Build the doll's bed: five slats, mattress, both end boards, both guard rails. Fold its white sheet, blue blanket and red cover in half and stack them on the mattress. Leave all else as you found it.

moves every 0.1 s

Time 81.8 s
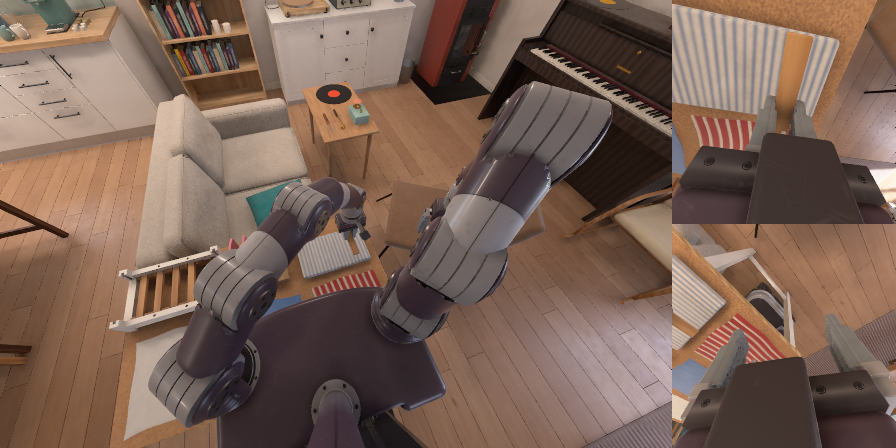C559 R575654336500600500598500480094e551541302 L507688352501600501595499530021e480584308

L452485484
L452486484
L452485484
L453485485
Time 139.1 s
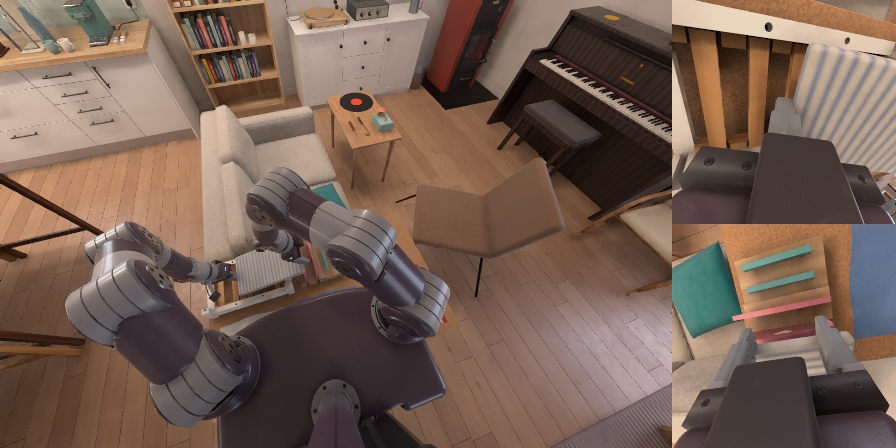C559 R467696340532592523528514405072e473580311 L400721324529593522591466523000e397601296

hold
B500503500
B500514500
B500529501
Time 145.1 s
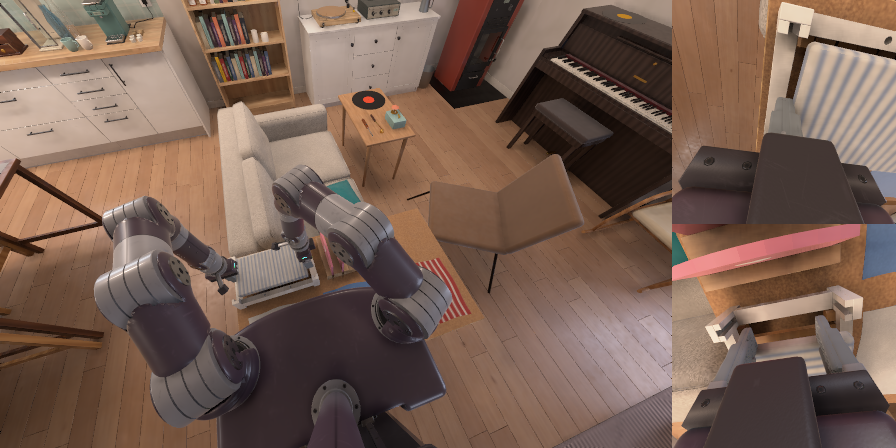C559 R469717343508600505529503404072e479593325 L398721322505600504595494529000e403595307

R496504500498499504500 L507498500499500500500
R495503499 L506498500499500500500
R495504499499499504500 L506499500499500500500
R495504499498499504500 L506499500499500500500
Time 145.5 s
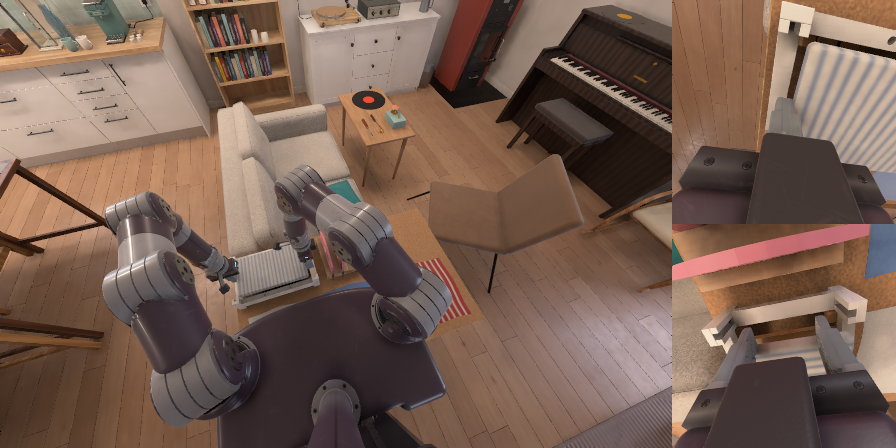C559 R469719343505600503529501404072e479594327 L398721322502600502595498530000e403595310

R495502500 L506498500499500500500
R495502500499499503500 L506499501
R496503498499500504500 L506499502499501499500
R496502498
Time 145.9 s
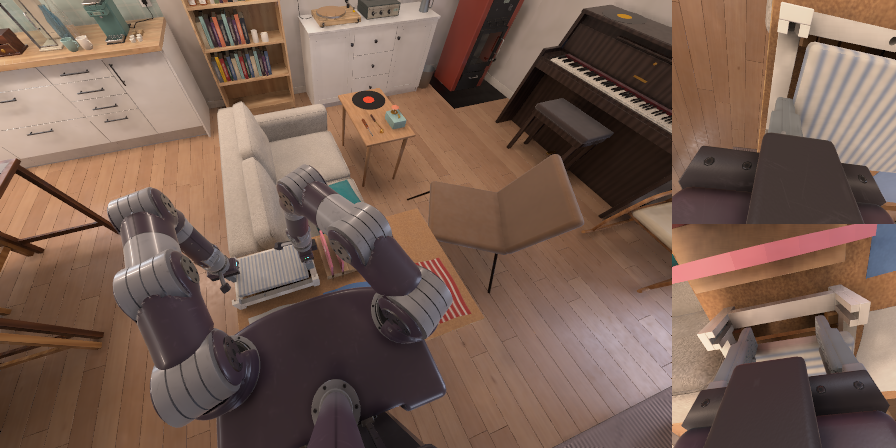C559 R469721343503600501529500404072e480596329 L398721322500600501596500529000e403594312

R495501500500499503500 L506498500499500500500
L506499500
R495500500499499502500
hold
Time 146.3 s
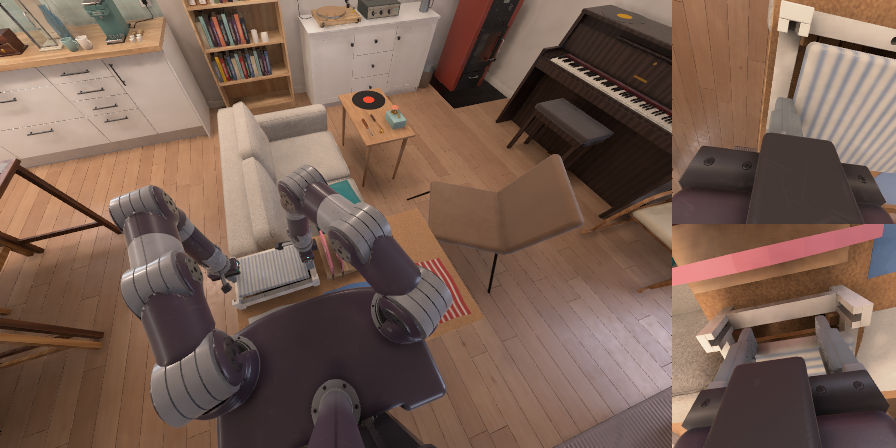C559 R469721343502600500530499404072e480597329 L398721321499600500595501530000e404594313

L505499501
hold
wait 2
L505499502
R495499500 L506499503
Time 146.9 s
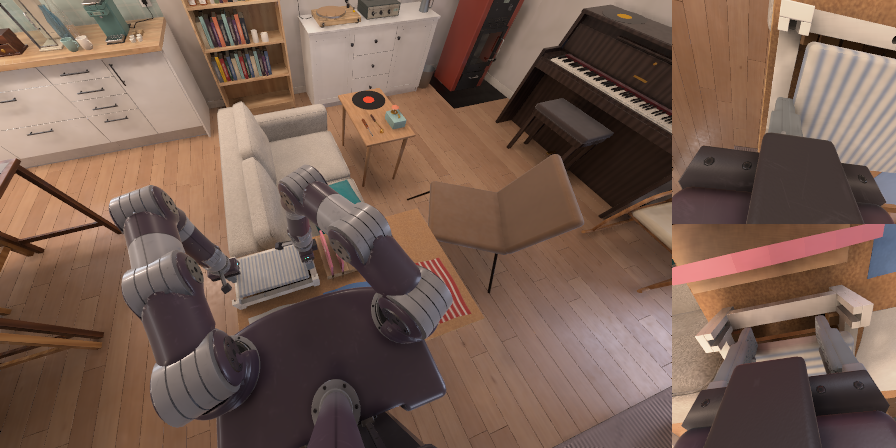C559 R469721343502600500530499405072e480597329 L398721321499600500595501530000e404594313

R496499501 L506499503
R496499502 L506500503
R496499502 L505500504
R495499502 L505500504
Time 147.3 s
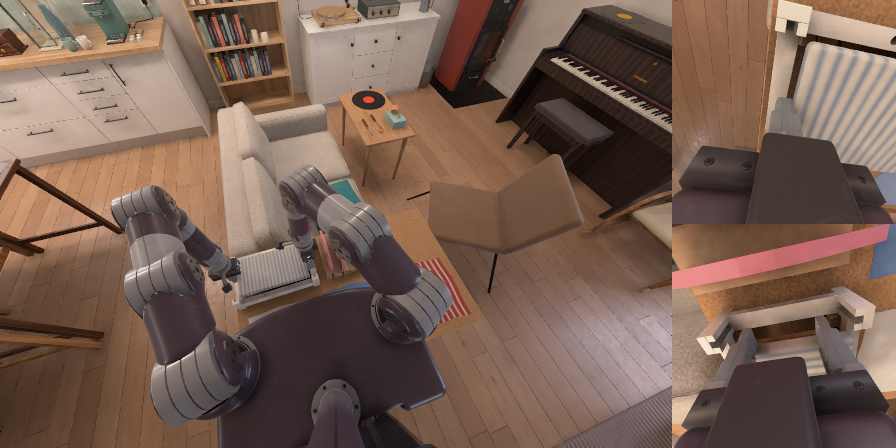C559 R469722344502600500530499405072e481597330 L399721322499600500595501530000e404595314

R495499501 L505500504
R496499501
L505499503
hold
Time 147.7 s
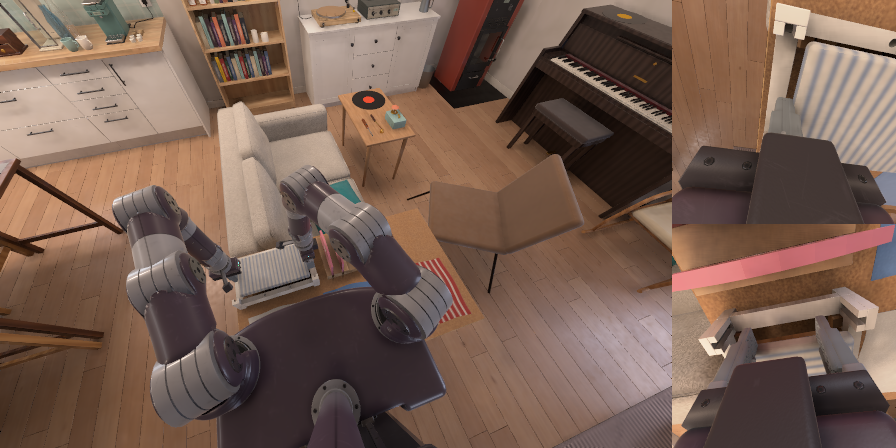C559 R469722345502600500530499405072e481598330 L399722322499600501595501530000e404595314

hold
R495499499 L505498502
L505499502
R495499500
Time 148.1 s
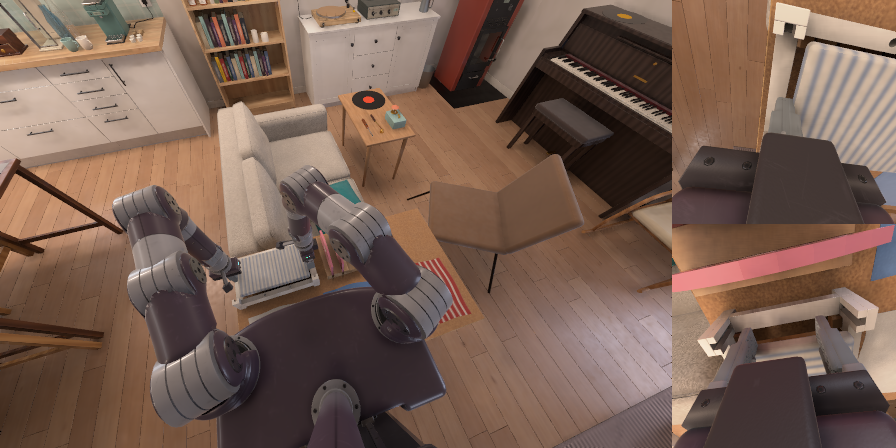C559 R469722344502600500530499405072e481598330 L399722322499600500595501530000e404595314

R495500500 L505500502
R495501500e500503499 L505501503e502503501
R495501500e500503499 L505502503e502504501
R495501500e499503500 L505502502e502505500
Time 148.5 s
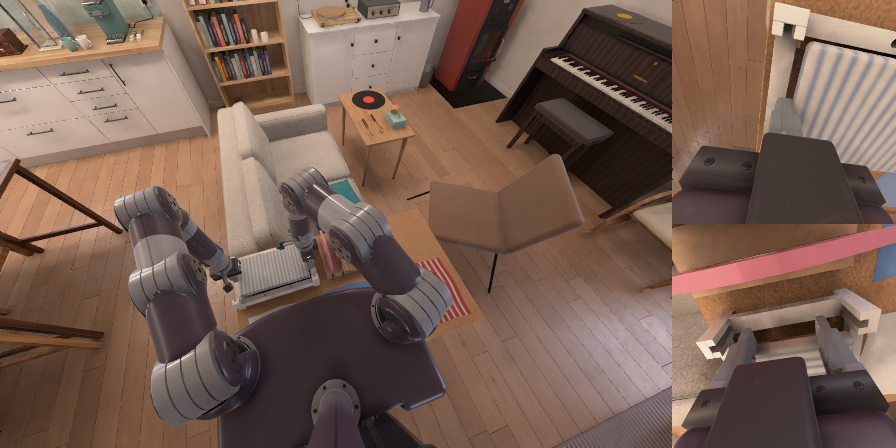C559 R469723345502600500530499405072e481598330 L399722322499600500595501530000e404595314

R495502500 L504502502e502505500
R495503500e499504500 L504503502e502505500
R495502500e499504499 L504503502e502505501
R495503499e499505499 L505503502e502506501
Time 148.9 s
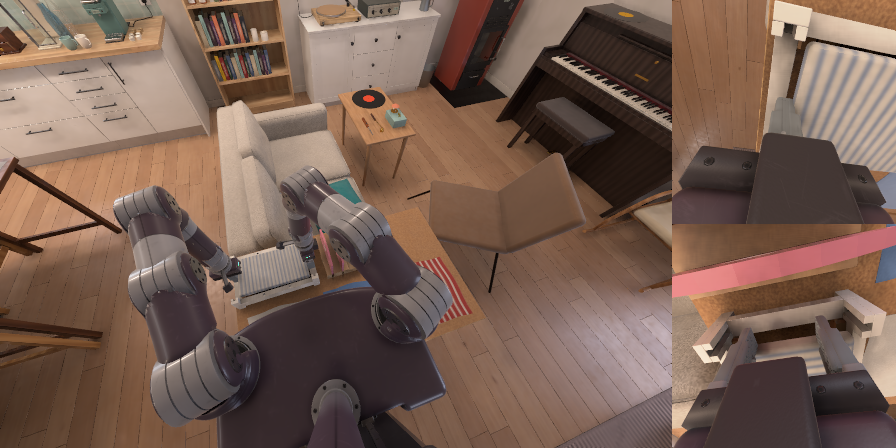C559 R469723345502600500530499405072e481598330 L399722322499600500595501530000e404595314

R495503500e499505499 L505503502e502505501
R495504500e499505500 L505504502e502506500
R495503500 L504504502e502506500
R495503499 L504503502e502505500
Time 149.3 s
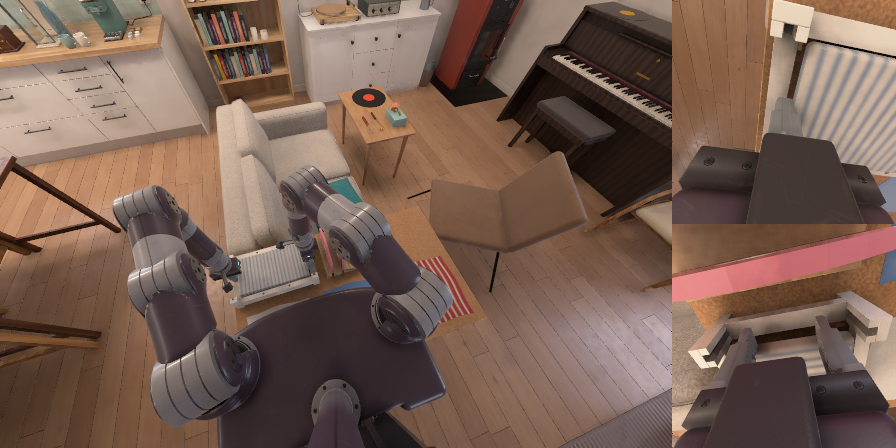C559 R469722345502600500530500405072e481597330 L399722322499600501595501530000e404595314

R501499499500500500500e500501501 L502498498500500500500e500500500
L502497498
hold
hold
